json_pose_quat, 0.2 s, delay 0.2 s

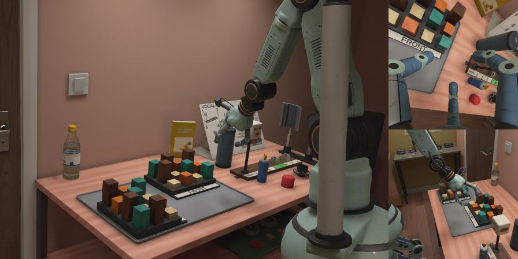R 405 -200 212, 54 -27 -80, -23 -96 17, 70, tips 0 -43 146, 38 22 147, -37 22 147. Base. Camera -327 1061 646, 55 -79 -28, -80 -59 11
{"arm": {"position": [0.405, -0.200, 0.212], "rotation": [0.117, 0.945, -0.084, 0.295], "gripper": 0.070, "thumb": [0.000, -0.043, 0.146], "index": [0.038, 0.022, 0.147], "middle": [-0.037, 0.022, 0.147]}, "base": [0.000, 0.000, 0.000]}

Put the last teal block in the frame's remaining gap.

{"arm": {"position": [0.393, -0.203, 0.217], "rotation": [0.126, 0.935, -0.085, 0.319], "index": [0.038, 0.021, 0.147]}}
